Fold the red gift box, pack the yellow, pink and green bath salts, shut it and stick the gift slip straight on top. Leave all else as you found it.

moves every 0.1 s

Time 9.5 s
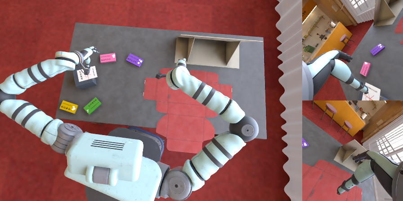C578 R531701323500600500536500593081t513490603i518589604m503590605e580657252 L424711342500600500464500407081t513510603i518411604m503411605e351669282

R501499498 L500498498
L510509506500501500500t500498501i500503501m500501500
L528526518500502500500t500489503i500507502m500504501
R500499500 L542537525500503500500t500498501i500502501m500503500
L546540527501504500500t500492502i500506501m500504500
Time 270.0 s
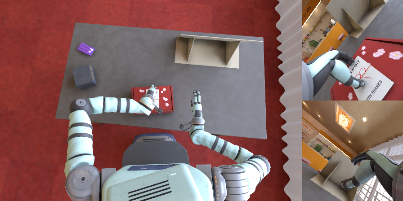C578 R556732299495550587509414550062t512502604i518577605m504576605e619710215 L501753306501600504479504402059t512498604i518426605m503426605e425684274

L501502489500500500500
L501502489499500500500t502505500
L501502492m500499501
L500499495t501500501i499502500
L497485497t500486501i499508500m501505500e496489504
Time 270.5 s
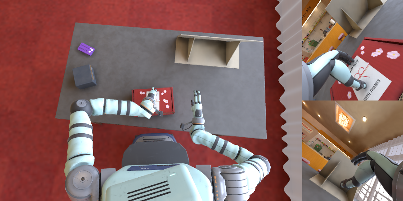C578 R556732299495550587509414550062t512502604i518577605m504576605e618710215 L501753303501600504480504402065t514502604i518426605m503423605e425685274

L493471498t500473499i499515499m501510499e490479506
L482468496t501463494i500521497m501512498
L470472493t499505499i500493500m500497500
L461477492499500500500t499516501
L456480492e460477486
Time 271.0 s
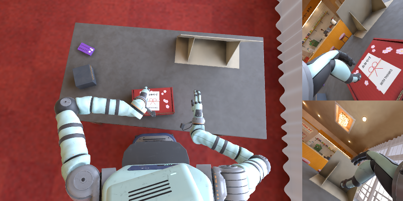C578 R556732299495550587509414550062t512502604i518577605m504576605e618710215 L489739300501600503479503402043t513485604i517432605m504429605e412674273

L455481491498500501500e459474483
L455482491e460473479
L455482491
L456482491499500500500
L461484492
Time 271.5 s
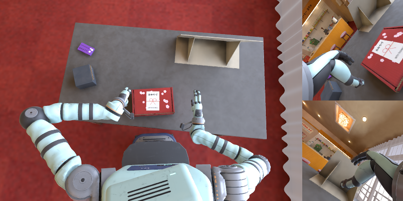C578 R556732299495550587509414550062t512502604i518577605m504576605e618710215 L465729295501600501479501402057t513495605i517426605m504426605e390660259

L468486493499501501500
L477489495
L485493497
L492496498
hold
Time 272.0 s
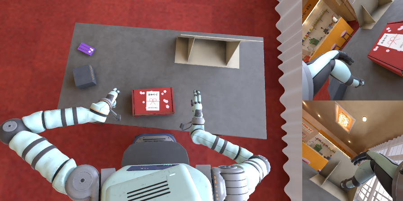C578 R556732299495550587509414550062t512502604i518577605m504576605e618710215 L453725293500600500478500402057t513495605i517426605m503426605e382653249

hold
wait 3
R499499499
hold
hold
hold
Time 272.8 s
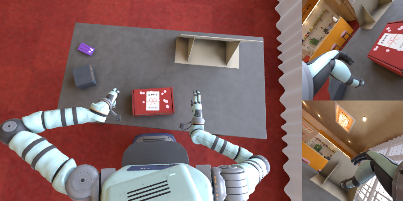C578 R555732299496550587509414550062t512502604i518577605m504576605e618710215 L453725293500600500478500402057t513495605i517426605m503426605e382653249

L524510497500499500500t500495499i500506500m500506500
L548522495501499500500t500490499i500512500m500511500e535534541
L558526495t500489500i500513500m500512500e545540543
L559526495502499499500i500508500e549542535
L557525495t501490499i500505499m500502500e551541527
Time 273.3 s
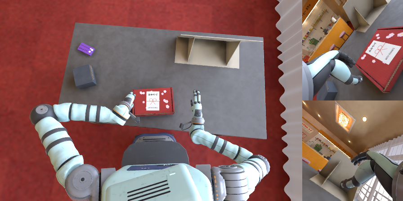C578 R556733300496550587509414550062t512502604i518577605m504576605e618710215 L476736292500600502480501402035t513485604i517438605m504437605e400670266

L553524494t500501500i500501500m500501500e551538519
L545524494501500499500t500497500i500502500m500503500e545532512
L536522497t500491498i500506499e537525506
L524519499501500500500t502475493i500516496m500508498e526519502
L514517499t500501500i500499500m500500501e516514499
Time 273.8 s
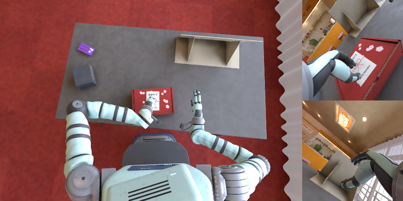C578 R556732299495550587509414550062t512502604i518577605m504576605e618710215 L499749291500600503481503402018t513473603i517446604m504441604e423686273

L506514500t501492498i500505499m500504499e508510498
L501511500t499513503i500492502m500498501e503506497
L499506499t499508502e501503498
hold
Lt499508502i501494502m500497502
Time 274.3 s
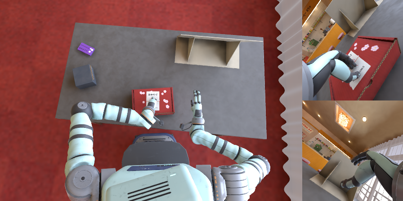C578 R556732299495550587509414550062t512502604i518577605m504576605e618710215 L501754291500600504480504402018t513474603i517444604m504443604e425688272

L498500499t499509502i501495502
L495487499t499509502i501494502
L491472500t499509501i500493501m500495501
L481468500t500508500i500492500m500492500e479478503
L470472500t501510499i500489499m500488499e470474499
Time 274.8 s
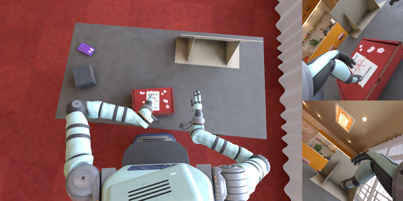C578 R556733299495550587509414550062t512502604i518577605m504576605e618710215 L497745291501600503480503402036t512485605i518436606m504438606e420683273

R499498498 L461477501499500500500t501514499i500486499m500485499e462474493
L457479502t500516499i500484499m500483499e459473487
L456480502499501500500t500513500e459471483
L456480502499501501500m500493500
L457481502t500503500
